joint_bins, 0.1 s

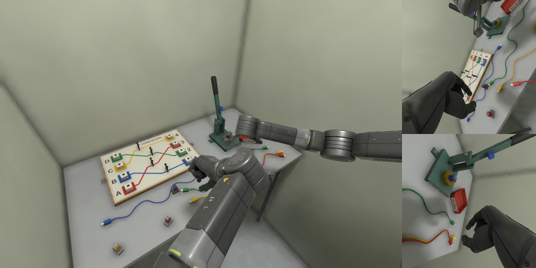R joints 49 14 -48 69 -11 -114 43, 529 -270 130, -39 -53 -75, 81 -59 -1, 6, tips 16 31 123, 16 60 124, 6 44 73, -10 40 66, -21 39 60. L joints 70 38 -83 115 26 -79 44, 496 118 198, 26 32 -91, -87 48 -8, 6, tips 16 -31 123, 16 -60 124, 6 -44 74, -10 -40 66, -21 -39 60. Torso joints 346. Base. Camera 241 359 674, 57 -53 -63, -68 -74 1

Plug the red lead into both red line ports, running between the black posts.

122 132 128 134 127 128 131 27 127 120 131 127 136 131 128 128 130 128 128 129 128 128 129 125 121 118 122 115 133 125 27 127 136 131 127 120 131 128 128 130 128 128 129 128 128 129 128 128 128 128
